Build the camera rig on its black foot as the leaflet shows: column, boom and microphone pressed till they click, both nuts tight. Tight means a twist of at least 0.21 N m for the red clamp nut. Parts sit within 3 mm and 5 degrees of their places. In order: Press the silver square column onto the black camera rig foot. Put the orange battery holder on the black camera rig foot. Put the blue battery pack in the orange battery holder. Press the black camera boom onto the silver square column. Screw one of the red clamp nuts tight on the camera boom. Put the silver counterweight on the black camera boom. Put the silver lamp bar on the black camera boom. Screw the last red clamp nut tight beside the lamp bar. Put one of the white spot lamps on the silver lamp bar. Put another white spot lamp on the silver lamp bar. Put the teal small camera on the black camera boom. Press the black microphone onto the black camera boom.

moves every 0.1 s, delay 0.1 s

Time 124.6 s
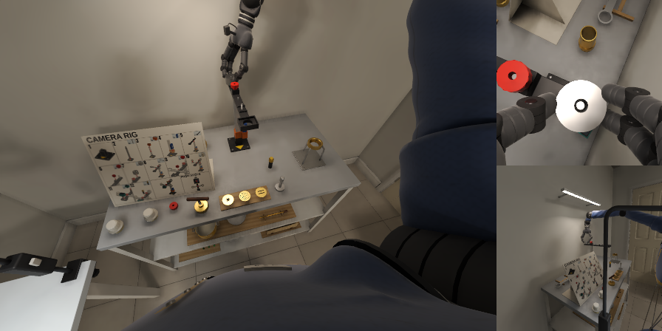C552 R480580439466591476443500582042t500467676i515532678m485532678e583493373

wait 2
R499501498t500514496i500489497m500489497
Rt500500501i500499500m500499500
R499500498t500499500i500501500m500501500
Rt500497500i500502500m500502500
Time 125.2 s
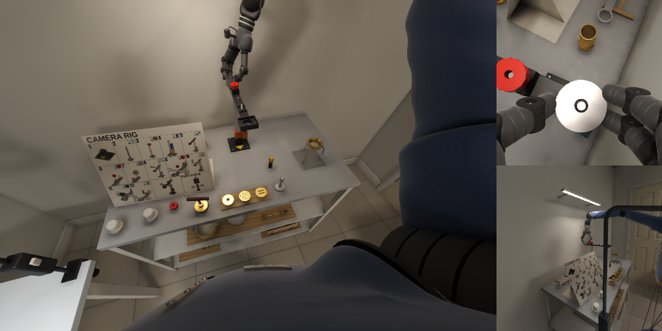C552 R480581439465591477443499582045t500466677i515533678m485534678e583493374

Rt500497499i500503500m500503500
Rt500494500i500507500m500507500
Ri500506500
Rm500504500
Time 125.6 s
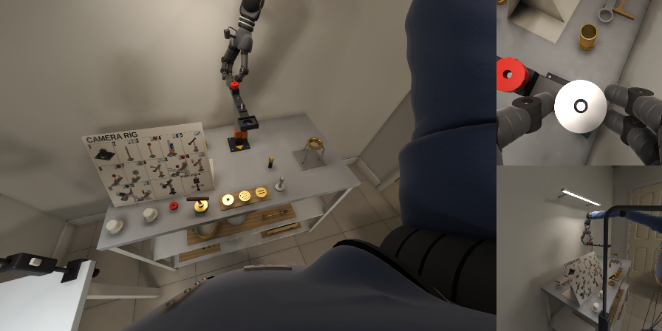C552 R480581439465591476443500582055t500461676i515538678m485539678e583493374

Rt500498500i500501500m500501500
R500494499
R500490499
R496484495
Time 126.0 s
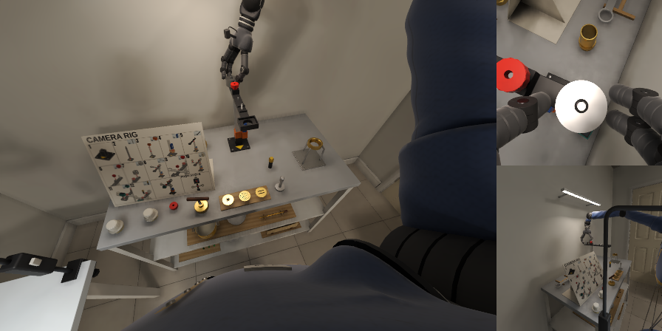C552 R480580439465591476443500582060t500458676i515540678m485541678e583492373

R490482490
R478487482
R467495474500499500500e490500502
R460501468501495499500
